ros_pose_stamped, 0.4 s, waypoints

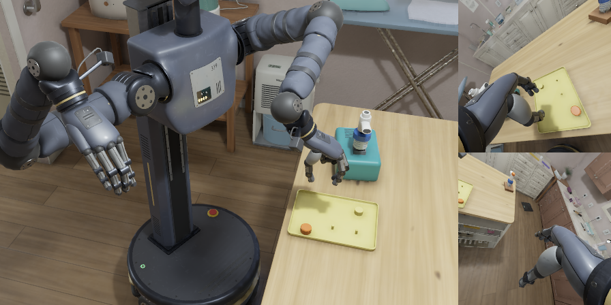R 355 -497 350, 0 0 -100, 100 0 0, 96, tips 15 -12 123, 21 106 124, 4 106 125, -13 107 122, -28 104 102. L 549 -32 137, -1 0 -100, -77 -64 1, 42, tips 15 -18 124, 24 -75 126, 7 -75 125, -10 -40 66, -21 -39 59. Base. Camera 1016 -874 966, -53 57 -62, 73 68 -1
right_pose: {position: {x: 0.3545, y: -0.4971, z: 0.3496}, orientation: {x: 0.707, y: 0.707, z: 0.000, w: 0.000}}
right_gripper: {position: 0.0960}
right_thumb: {thumb_x: 0.0149, thumb_y: -0.0120, thumb_z: 0.1231}
right_index: {index_x: 0.0211, index_y: 0.1056, index_z: 0.1242}
right_middle: {middle_x: 0.0039, middle_y: 0.1063, middle_z: 0.1253}
right_ring: {ring_x: -0.0126, ring_y: 0.1067, ring_z: 0.1216}
right_little: {little_x: -0.0282, little_y: 0.1044, little_z: 0.1022}
left_pose: {position: {x: 0.5492, y: -0.0325, z: 0.1372}, orientation: {x: 0.906, y: -0.424, z: -0.002, w: 0.003}}
left_gripper: {position: 0.0421}
left_thumb: {thumb_x: 0.0153, thumb_y: -0.0182, thumb_z: 0.1241}
left_index: {index_x: 0.0240, index_y: -0.0754, index_z: 0.1257}
left_middle: {middle_x: 0.0067, middle_y: -0.0752, middle_z: 0.1254}
left_ring: {ring_x: -0.0095, ring_y: -0.0397, ring_z: 0.0658}
left_little: {little_x: -0.0209, little_y: -0.0390, little_z: 0.0595}
base: {forward: 0.0000, left: 0.0000, turn_left: 0.000}

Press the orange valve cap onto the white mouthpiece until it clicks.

right_pose: {position: {x: 0.3548, y: -0.4967, z: 0.3498}, orientation: {x: 0.707, y: 0.707, z: 0.000, w: 0.000}}
left_pose: {position: {x: 0.5573, y: -0.1021, z: 0.0570}, orientation: {x: 0.900, y: -0.435, z: -0.002, w: 0.000}}
left_gripper: {position: 0.0423}
left_thumb: {thumb_x: 0.0154, thumb_y: -0.0179, thumb_z: 0.1241}
left_index: {index_x: 0.0240, index_y: -0.0755, index_z: 0.1257}
left_middle: {middle_x: 0.0067, middle_y: -0.0753, middle_z: 0.1254}
left_ring: {ring_x: -0.0096, ring_y: -0.0397, ring_z: 0.0658}
left_little: {little_x: -0.0206, little_y: -0.0389, little_z: 0.0595}
base: {forward: -0.0001, left: 0.0000, turn_left: 0.000}
